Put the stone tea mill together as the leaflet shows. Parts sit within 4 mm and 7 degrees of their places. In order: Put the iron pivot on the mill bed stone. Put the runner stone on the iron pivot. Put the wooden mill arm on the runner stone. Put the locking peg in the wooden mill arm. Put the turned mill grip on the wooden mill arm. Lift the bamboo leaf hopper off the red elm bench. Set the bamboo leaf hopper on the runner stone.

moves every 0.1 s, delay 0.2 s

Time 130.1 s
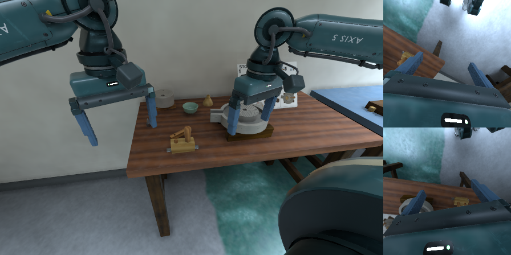C536 R540561331501600500414501449110e607516300 L466553313499600500414499449110e414517263 E469536

hold
B502500498
B506498491
B511496482
B517494473
B523493464
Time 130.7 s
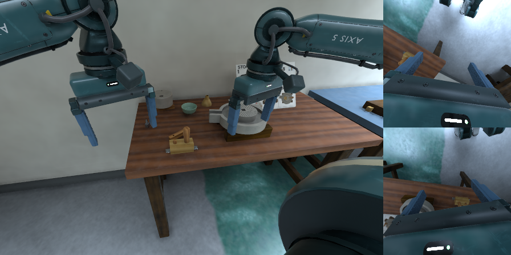C536 R540561331501600500414501449110e606516300 L466553313499600500414499449110e414517262 E469536

B529491456
B534489448
B538487441
B542485433
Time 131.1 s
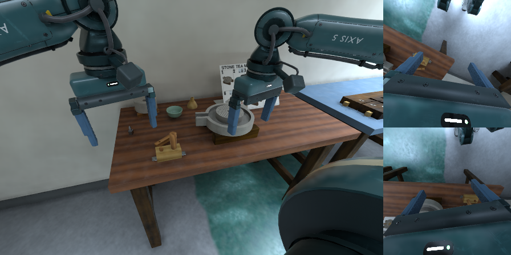C536 R540561331501600500414501449110e607516300 L466553313499600500414499449110e415517263 E469536

B545483428
B548482424
B550481420
B552481417
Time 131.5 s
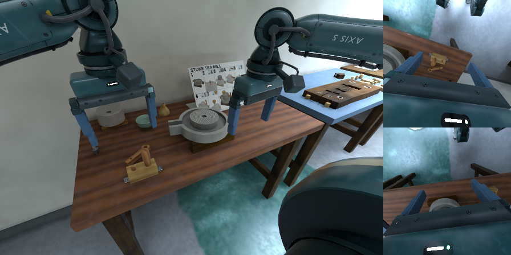C536 R540561331500600500414501449110e605516300 L466553313499600500414499449110e414517258 E469536

B554480415
B555479413
B553480415
B553480416
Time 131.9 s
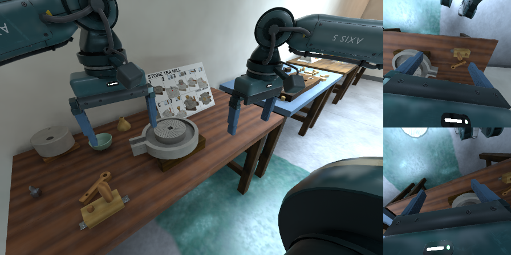C536 R540561331500600500414500449110e607516300 L466554313499600500414499449110e415517262 E469536

B552480417
B549481422
B547482424
B545484429
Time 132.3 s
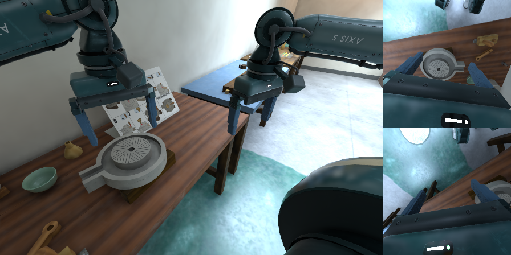C536 R540561331500600500414500449110e607516300 L466554313499600499414499449110e415517262 E469536

B541486436
B537488442
B532489450
B527491457
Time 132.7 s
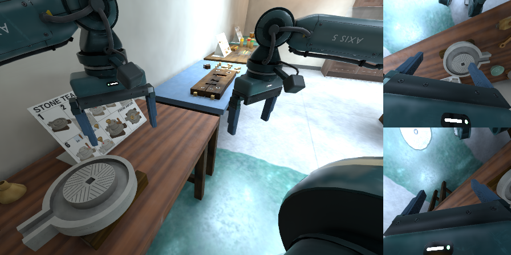C536 R540561331500600500414500449110e607516300 L466554313499600499414499449110e415517262 E469536

B522493466
B516495475
B510497483
hold
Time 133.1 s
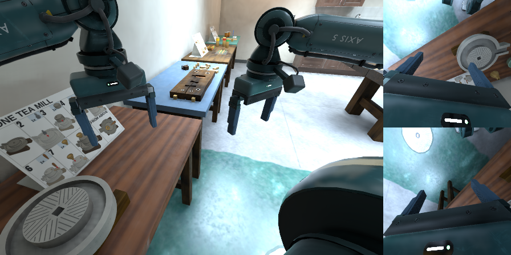C536 R540561331500600500414500449110e606516300 L466554313499600499414499449110e414517261 E469536

hold
hold
hold
hold
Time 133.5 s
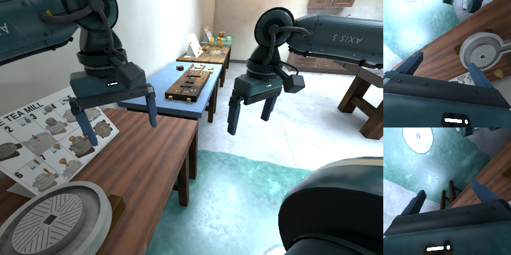C536 R540561331501600500414501449110e607516300 L466553313499600500414499449110e415517263 E469536

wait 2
E506500
E524501
E553502
E587503
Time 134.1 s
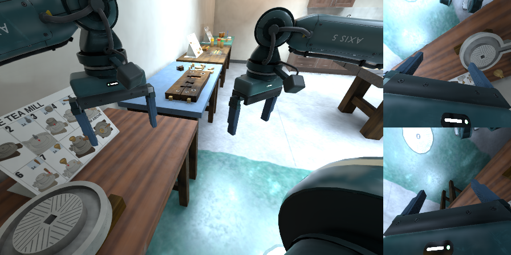C536 R541561331501600500414501450110e607516299 L467553314499600500413499450110e415517264 E470536

E618504
E641504
E654505
E654505
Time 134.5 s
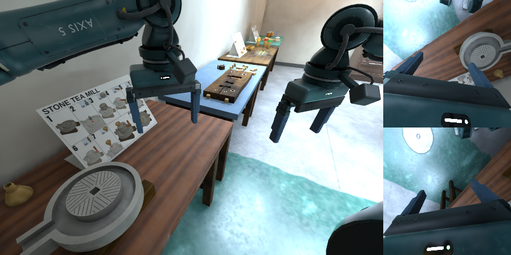C537 R577561310501600500401501483110e628515256 L502553320499600500401499484110e435516292 E491537

E645504
E624504
E595503
E558502
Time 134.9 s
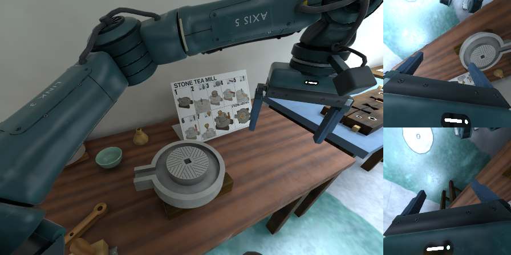C538 R614560248500600500411501545110e623515175 L559553301499600500411499546110e489516318 E527538

hold
hold
hold
hold
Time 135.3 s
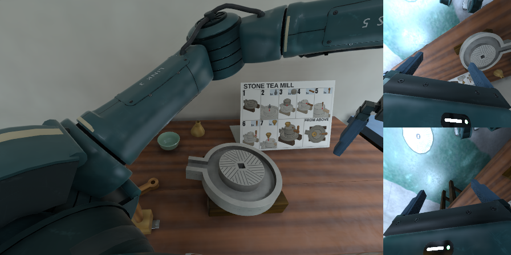C539 R617560219500600500426501567110e606515146 L577552284500600501426499567110e514516318 E542538

hold
hold
L489504504500496500460e488493508
L477509509500492500460e477493517
L462514516500488500460e466498526
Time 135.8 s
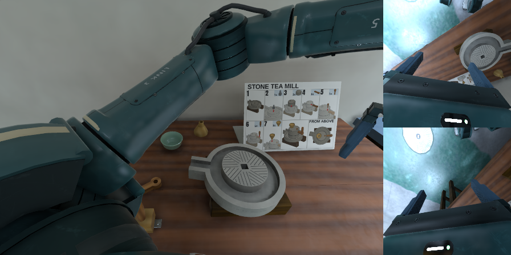C539 R617560218500600500426501567110e606515145 L576553284499600501425499566105e513515319 E542538

L453518519500485500460
L447520521499483500460
L444522522499482500466
L443522523499481501500
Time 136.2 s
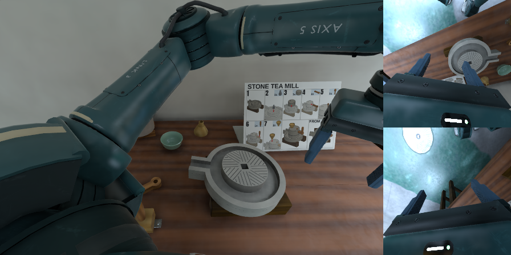C539 R617560218500600500426500567110e606515145 L558560291500600501413500549069e496516331 E542538

L443522523500481501500e442511520
L443522523500481501500e439512515
L444521522500481501500e437514510
L443522523500481501500e435518504
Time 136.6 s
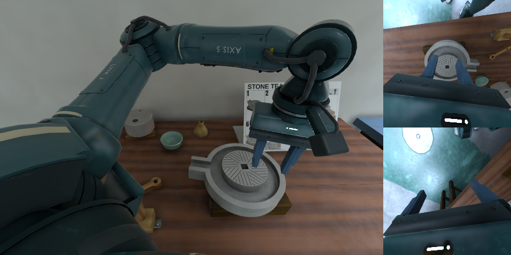C539 R617560218500600500426500567110e606515145 L535569301500600501403500525044e472521340 E542538

L443522523500481501500e431519498
L444521523500482500500
L445521522500482500500
L444522523500481501500
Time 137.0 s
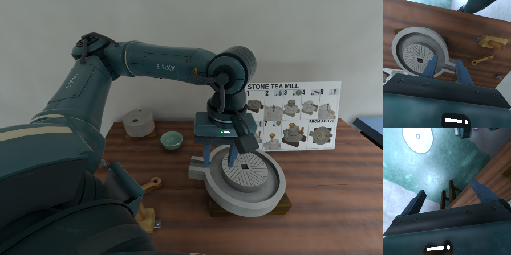C539 R617560218500600500426500567110e606515145 L511578310500600500400500498044e443529340 E542538

L445522523500481501500
L444522523500481500500
L444521523500482500500
L444521524500482501500
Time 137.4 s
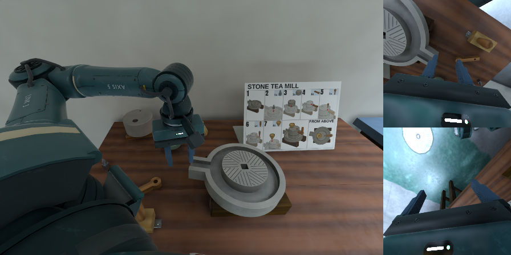C539 R617560218500600500426500567110e606515145 L488588319501600500404501471044e413539326 E542538

L444522524501481501500
L444522524501481501500e466510445
L443522524501481500500
L444521524500482500500
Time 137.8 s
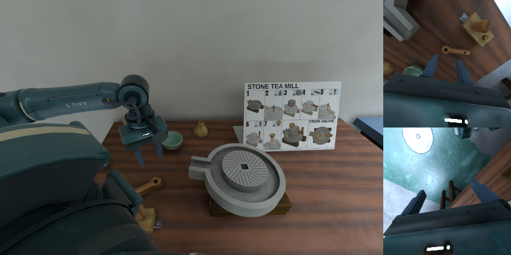C539 R617560218500600500426500567110e606515145 L465597329500600500416500446044e394545302 E542538

L444521524500482501500e487503463
L444522524500481501500e491504470
L444522524501481500500e494501476
L446523523501482500500e496500483
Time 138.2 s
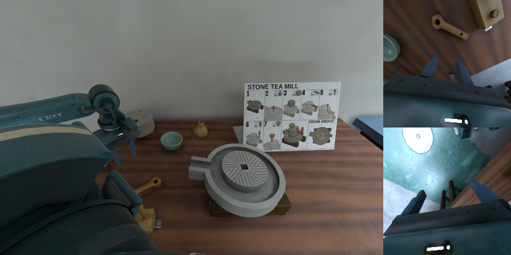C539 R617561218500600500426501567110e606515145 L441606338500600499433500426044e388547286 E542538

L450523521501483501500e498503490
L459521517500486501500
L471516513500490500500
L484509508501494500500
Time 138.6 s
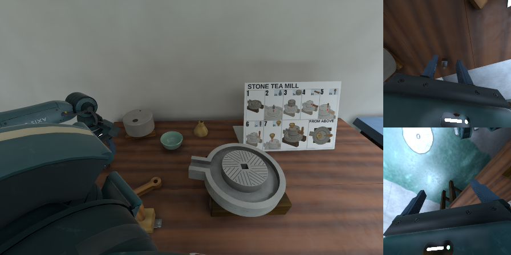C539 R617560218500600500426501567110e606515145 L422614346500600500451500413044e387547281 E542538

L494503503
L499501501500499501500
hold
L500500500
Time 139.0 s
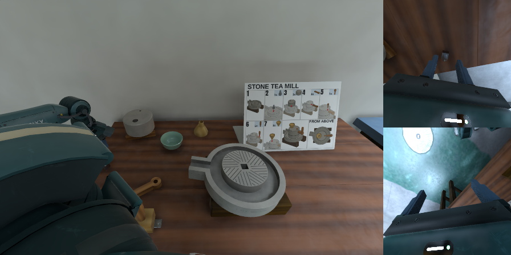C539 R617560218500600500426501567110e606515145 L416618348500600500458500409044e387547281 E542538

hold
hold
hold
L498510504
L496519507500500499500e502506507
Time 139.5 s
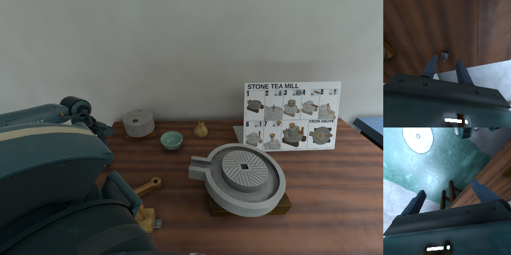C539 R617560218500600500426501567110e606515145 L416618348500600500458500409044e387547281 E542538

L496523506
L499521502
L500513500
hold
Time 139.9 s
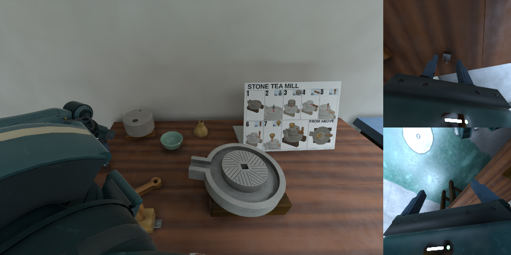C539 R617560218500600500426501567110e606515145 L415625350501600500458500409044e388548284 E542538

hold
L500500500501500500460
L500500500501500500460
L500500500500500500462
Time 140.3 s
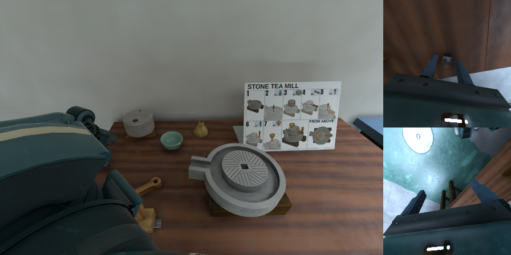C539 R617560218500600500426501567110e606515145 L415627350500600500458500409042e388548284 E542538

hold
hold
hold
hold
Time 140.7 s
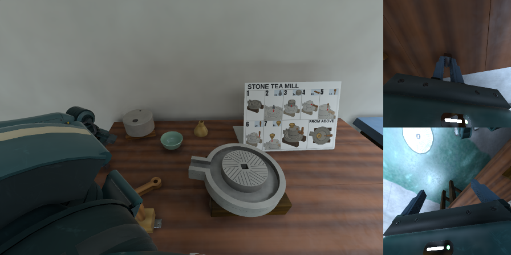C539 R617560218500600500426501567110e606515145 L415627350500600500458500409013e388548284 E542538

hold
L503489499500501500500
L509479498500502500500
L525475495500506500500e500498500
L540477492500511500500e502500507
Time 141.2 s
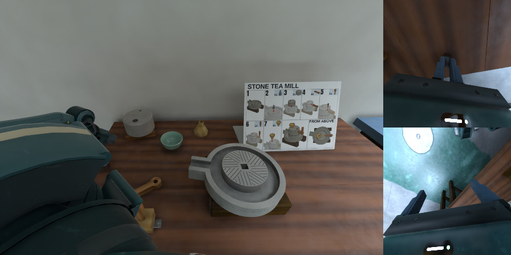C539 R617560218500600499426501567110e606515145 L416625350500600500457500410013e388547283 E542538

L552478490500514500500e504498515
L556479489499515500500e506498522
L558479488499515500500e508498527
L559479488500515499500e512498532
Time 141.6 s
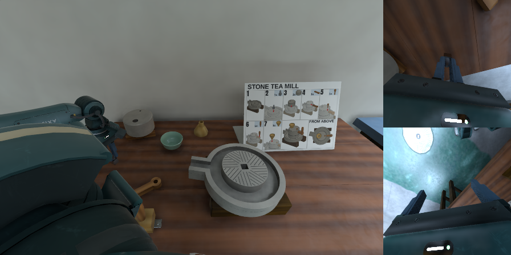C539 R617560218500600499426501567110e606515145 L433615347500600500444500417013e389547289 E542538

L559479488500515499500e516496537
L559479488500516500500e522495543
L559479488500516500500e525493545
L557480488500515500500
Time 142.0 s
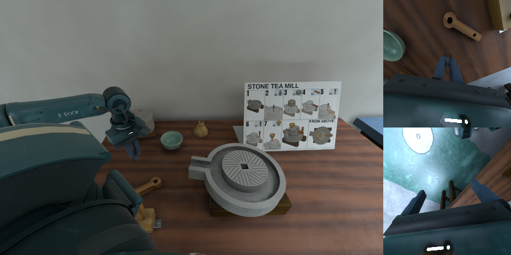C539 R617560218500600499426501567110e606514145 L457606342500600500427500432013e396545304 E542538

L558480488499515500500
L558481489499515499500
L559483489500515499500
L560484488500515499500
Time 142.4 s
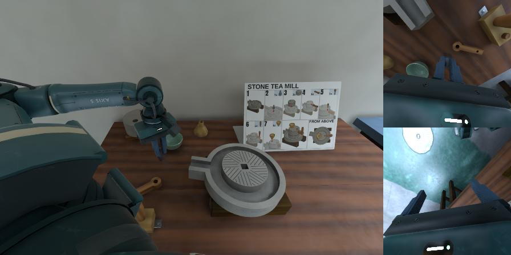C539 R617560218500600499426501567110e606515145 L482598337499600500414500450013e411541323 E542538

L560484488500515500500e558482534
L560485488500516500500
L560487488500515500500
L560489488500515499500
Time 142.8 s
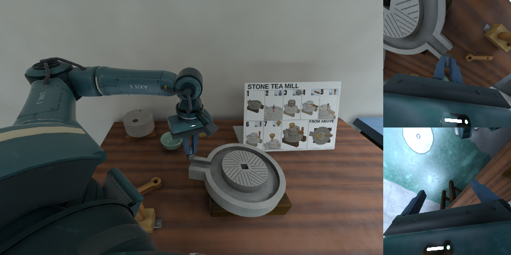C539 R617560218500600499426501567110e606514145 L507591332500600500405500470013e435534338 E542538

L559496489500516499500
L555504489500515499500
L544509491500512499500
L533511494500509499500
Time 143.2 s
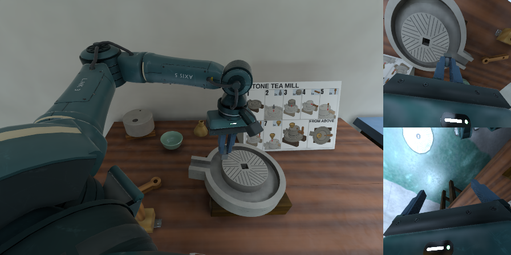C539 R617560218500600499426501567110e606514145 L531588328500600500400499492013e461531343 E542538

L517508498
L507504500500502500500
hold
L500500500
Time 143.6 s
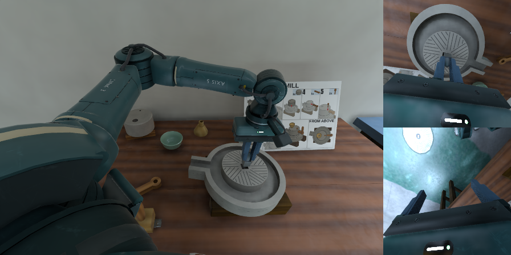C539 R617560218500600499426501567110e606514145 L543591325500600499400500503013e470532343 E542538

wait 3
L500500501
L500502502
L500504503501499500500
L499505503e499498500
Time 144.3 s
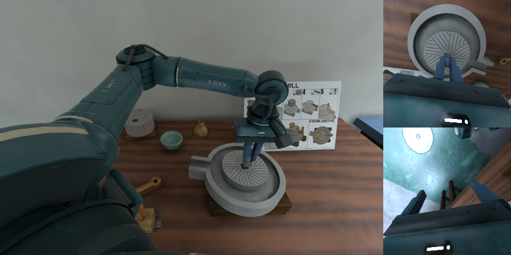C539 R617560218500600500426501567110e606514145 L543592325500600500400500503013e470532342 E542538

L499504502500499500500
L499504502500499500500
L500505503
L500505502
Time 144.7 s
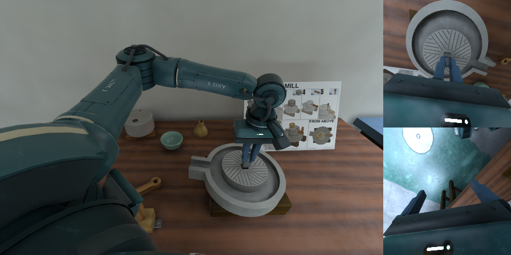C539 R617560218500600500426501567110e606515145 L543594327500600500400500502013e470533343 E542538

L500505501
L500505500
L500505500
L500505500
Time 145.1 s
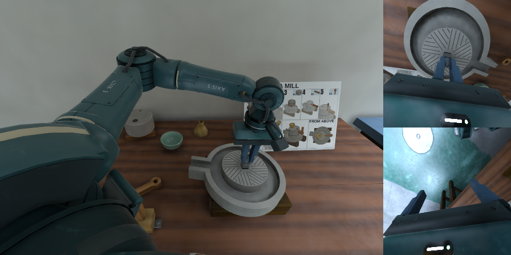C539 R617560218500600500426501567110e606515145 L543596327500600500400500501013e470534343 E542538

L500506500
L500505500
L500505500
L500505500
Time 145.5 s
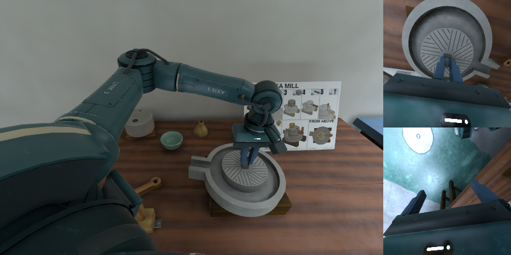C539 R617560218500600500426501567110e606515145 L543598327500600500400500502013e470535343 E542538

L500505500
L500505500
L500505500
L500505500
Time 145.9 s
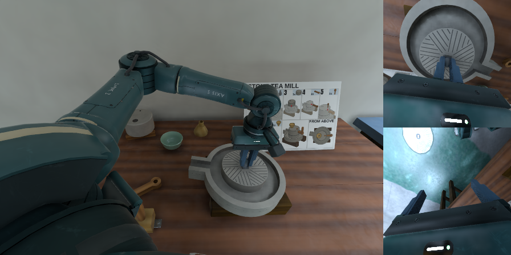C539 R617560218500600500426501567110e606515145 L543601327500600500400500502013e470536343 E542538

L500504500
hold
hold
L500502500500500500521
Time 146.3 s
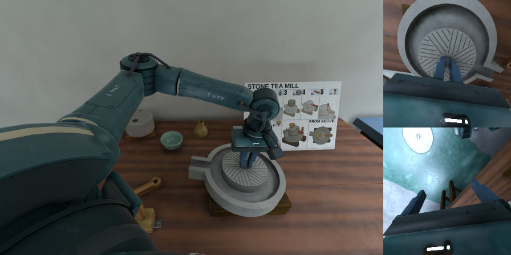C539 R617560218500600500426501567110e606515145 L543602327500600500400500502013e471537343 E542538

hold
hold
hold
hold
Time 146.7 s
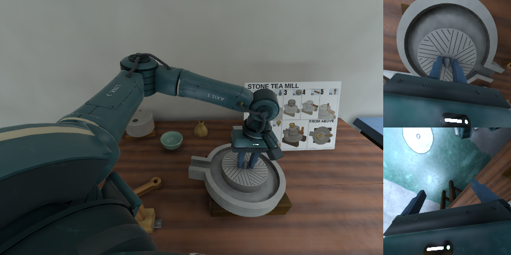C539 R617560218500600500426501567110e606515145 L543603327500600500400500502030e471537343 E542538

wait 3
L500487500
L498475501500499500540
L491470507500496500540
L480475515500492500540
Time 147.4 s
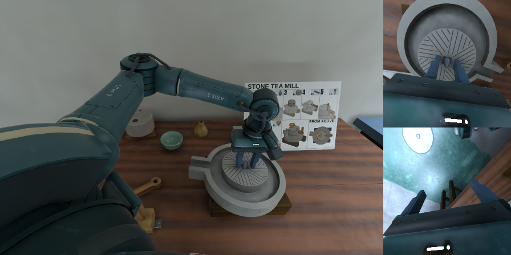C539 R617560218500600500426501567110e606515145 L543599327500600500400500501034e470535343 E542538

L466485526500486500540
L456495535500481500540e452500498
L450502539500479500539e447501494
L448504540500478500500
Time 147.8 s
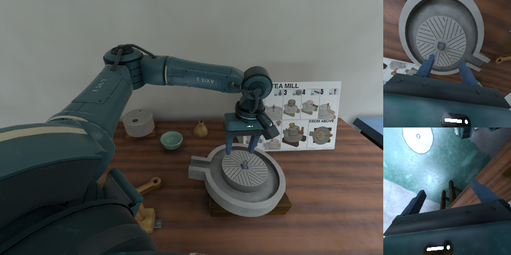C539 R617560218500600500426500567110e606514145 L533591335500600501401500487068e455533343 E542538

L448505540500478500500
L448505541500478501500
L448507540500478501500
L449507540500478500500
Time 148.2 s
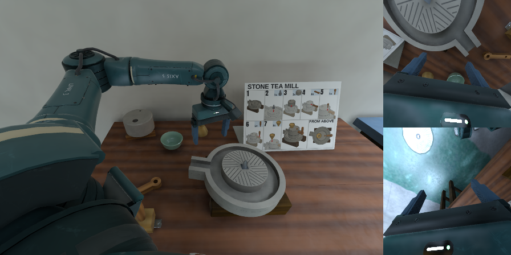C539 R617560218500600500426500567110e606515145 L514592350501600500408501460099e439535339 E542538

L448506541500478500500
L448505541500478500500
L448506540500479501500
L448506541501479501500
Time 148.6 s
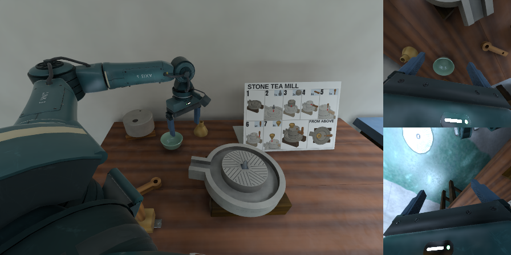C539 R617560218500600500426501567110e606515145 L492595366501600500426500433102e425538333 E542538

L449506541501478500500
L448506541501478500500
L448507540500478500500
L449507540500479500500e505498504
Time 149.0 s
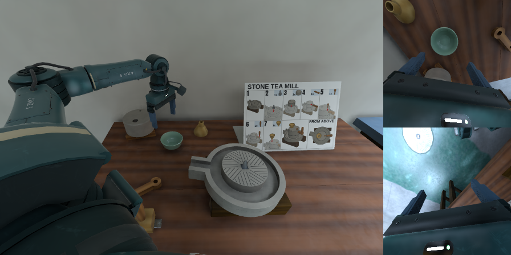C539 R617560218500600500426501567110e606515145 L468598385500600500454500411102e418540329 E542538

Re500498500 L451511539501479501500e511497508
L454514537501479501500
L464515529501483501500
L474514522501488500500
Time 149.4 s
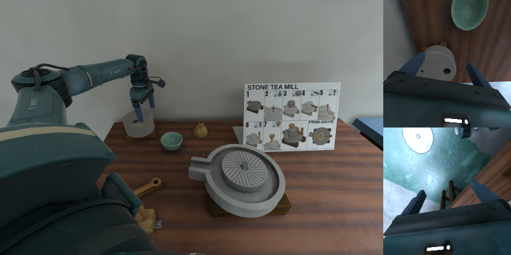C539 R617561218500600500426501567110e606515145 L447602401500600500483500401102e422541332 E542538

L486509513501494500500
L495504506
L500501502500499501500
hold
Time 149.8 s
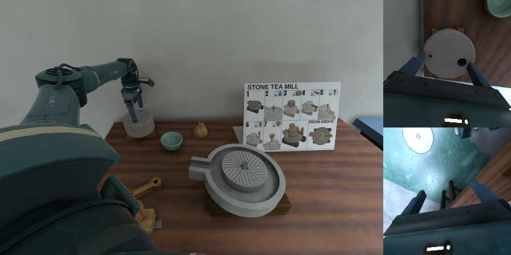C539 R617561218500600500426501567110e606515145 L437607408501600500498500400102e427542334 E542538

L500500500
hold
hold
hold
